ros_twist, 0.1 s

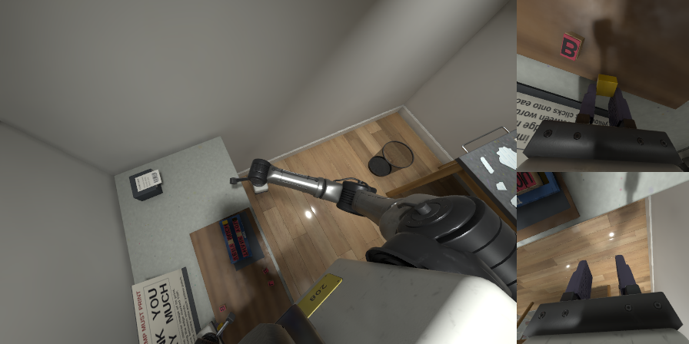R 394 -194 157, 1 3 -100, 91 -41 0, 40. L 71 287 49, 0 0 -100, -100 5 0, 23. Base. Head -40 69. Camera 203 -36 966, 28 -23 -93, -64 -77 0

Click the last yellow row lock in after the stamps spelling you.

right_twist: {linear: {x: -0.048, y: 0.171, z: 0.030}, angular: {x: 0.26, y: -0.33, z: 1.94}}
right_gripper: {position: 0.040}
left_twist: {linear: {x: 0.104, y: -0.079, z: 0.185}, angular: {x: -0.34, y: 0.19, z: -0.14}}
left_gripper: {position: 0.001}
cmd_vel: {linear: {x: 0.000, y: 0.000}, angular: {z: 0.00}}
head: {pan: 0.00, tilt: 0.00}
